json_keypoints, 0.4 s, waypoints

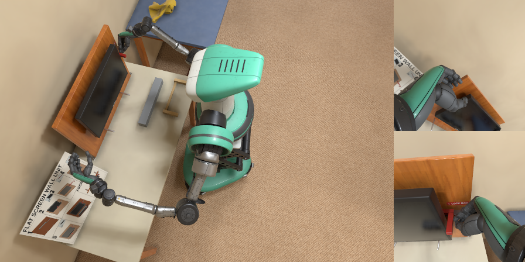R 586 -326 1057, 28 57 -78, 89 -45 0, 0, tips 14 42 123, 22 51 126, 3 50 126, -13 51 122, -27 53 109. L 574 325 1201, 28 -96 4, -96 -27 3, 38, tips 15 -20 124, 21 -73 125, 4 -73 126, -13 -73 122, -27 -75 109. Base. Camera 25 576 2302, 6 -35 -93, -99 -13 -2
{"right": {"points": [552.2, -393.5, 1149.8, 577.1, -321.2, 1056.8, 595.0, -330.1, 1056.7], "thumb": [13.9, 41.7, 122.7], "index": [21.8, 50.6, 125.8], "middle": [3.3, 49.8, 125.6], "ring": [-12.7, 50.9, 121.8], "little": [-27.3, 53.0, 109.2]}, "left": {"points": [541.0, 440.6, 1195.7, 546.3, 317.5, 1201.9, 601.8, 333.3, 1200.0], "thumb": [14.7, -20.3, 124.0], "index": [20.8, -73.1, 125.2], "middle": [4.1, -73.0, 125.6], "ring": [-12.5, -73.4, 121.9], "little": [-27.4, -75.5, 109.2]}, "base": [0.0, 0.0, 0.000]}

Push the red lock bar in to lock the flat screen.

{"right": {"points": [552.8, -390.6, 1149.3, 577.6, -318.1, 1056.4, 595.5, -327.1, 1056.4], "thumb": [14.7, 43.3, 122.3], "index": [21.1, 48.6, 124.5], "middle": [3.4, 49.4, 125.4], "ring": [-12.7, 51.4, 121.8], "little": [-27.3, 53.5, 109.2]}, "left": {"points": [540.9, 440.8, 1195.8, 546.1, 317.6, 1202.1, 601.8, 333.5, 1200.2], "thumb": [14.9, -20.4, 124.0], "index": [20.8, -72.9, 125.1], "middle": [4.1, -73.1, 125.6], "ring": [-12.6, -73.7, 122.0], "little": [-27.4, -74.8, 109.2]}, "base": [0.1, 0.0, 0.000]}
